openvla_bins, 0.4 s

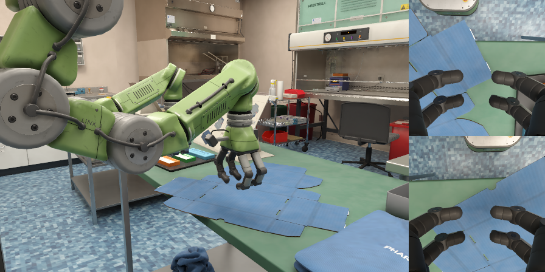R 84 120 763, 1 98 21, -54 -17 83, 33, tips 18 -25 131, 18 24 131, -18 24 131, -18 -24 130. L -100 61 1049, 1 98 21, -53 -18 83, 34, tips 18 25 130, 18 -25 131, -18 -25 131, -18 25 131. Base. Camera 383, -1 -98 -21

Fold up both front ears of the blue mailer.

141 132 125 130 117 128 68 128 128 128 128 128 128 128 128 128 128 128 128 128 135 114 125 118 124 68 128 128 128 128 128 128 128 128 128 128 128 128 128 128 128
